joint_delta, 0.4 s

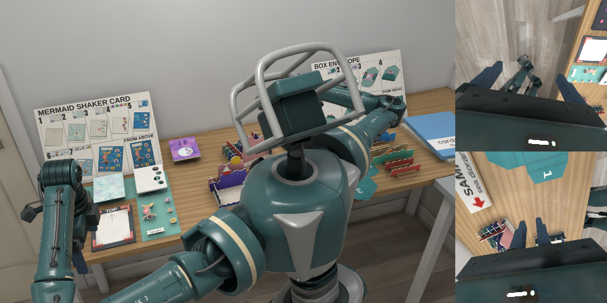R joints -30 86 37 117 90 -98 -36, 336 -432 157, 0 1 -100, -87 50 1, 20. L joints 129 84 -97 119 110 -115 88, 310 379 300, 1 0 -100, 75 -66 1, 110. Torso joints 405. Base. Camera -359 585 1005, 57 -56 -60, -72 -69 -4

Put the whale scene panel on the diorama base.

R429357657424396395303500 L500500500501499500500500 B500500500
